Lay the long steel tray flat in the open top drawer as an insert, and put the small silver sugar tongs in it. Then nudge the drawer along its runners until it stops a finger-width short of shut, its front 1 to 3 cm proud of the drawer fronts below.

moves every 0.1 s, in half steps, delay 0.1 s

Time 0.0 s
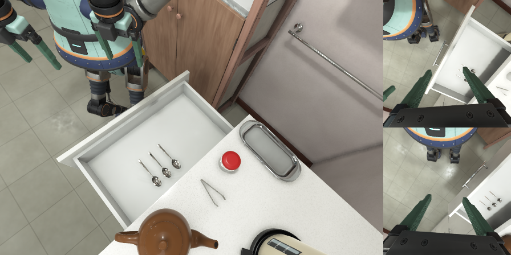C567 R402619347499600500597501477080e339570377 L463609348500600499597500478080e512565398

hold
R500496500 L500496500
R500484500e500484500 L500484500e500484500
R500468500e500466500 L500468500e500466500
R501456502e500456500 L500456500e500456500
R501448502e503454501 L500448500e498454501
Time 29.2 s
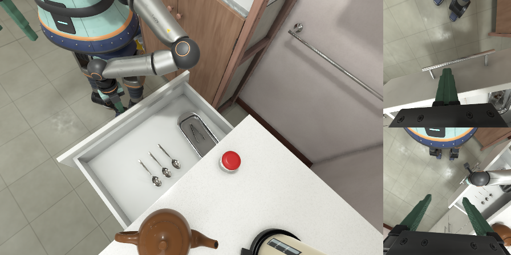C567 R402592347500600500597501477080e339545377 L444683342508599489584500555000e507603353

L527502471497500499500
L530502468497500497500
L531502465494500496500
L542502452489498494500
L553502441485498491500
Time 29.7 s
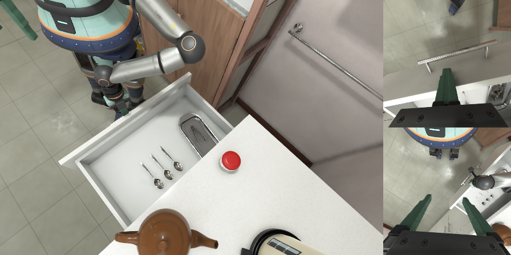C567 R402592347500600500597500477080e339545377 L452684334510598485584500555000e511602356

L562502430482498488500
L566502426482500488500e515488515
L567502424482500488500e512488512
L567500424481498486500
L566500424479498487500
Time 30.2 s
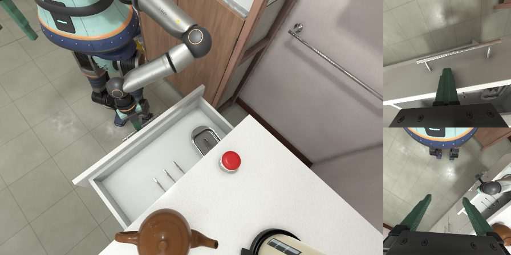C567 R402592347499600500597501477080e339544377 L468684317520593471583500556000e516599360

L565500427480500489500
L562500430482500488500
L559500434484500487500
L552498439485500489500
L549498442485498491500
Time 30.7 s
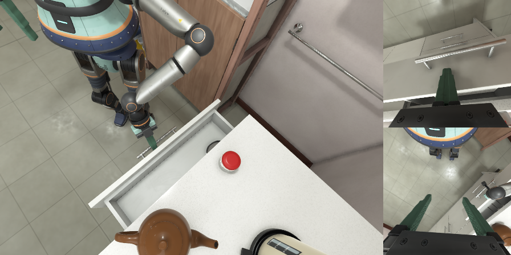C567 R402592347500600500597501477080e339544377 L486684299530585456582500557000e517599362

L545498448488498492500
L542500452488500492500
L538500456488500492500
L535500459489500494500
L530500463491500493500
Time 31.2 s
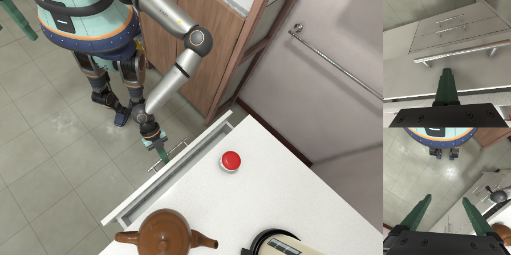C567 R402592347500600500597501477080e339544377 L498684286537577447582500557000e517600362

L527500467491500495500
L525500472494500496500
L520500476494500496500e491500489
L517500480494500496500
L516500482497500497500
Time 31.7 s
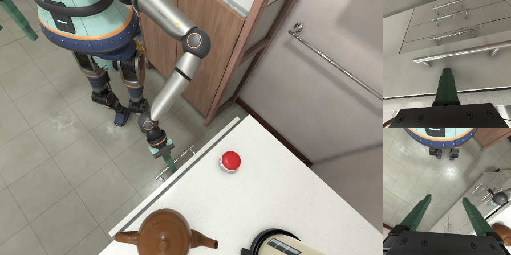C567 R402592347499600500597501477080e339544377 L505684278541571442582500558000e515601360

L515500483497500497500
L515500483497500497500
L510500487497500497500
hold
hold
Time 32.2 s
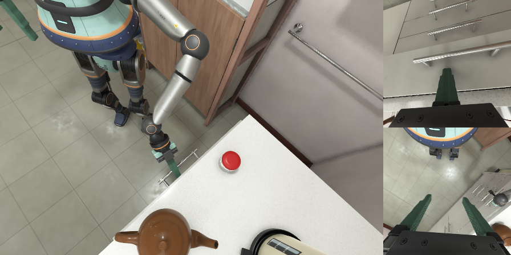C567 R402592347499600500597501477080e339544377 L508684275542568441582500558000e514602359

L500500500
hold
L501500497
L506500493
L511500489
L512500486
L511500489
L509500490
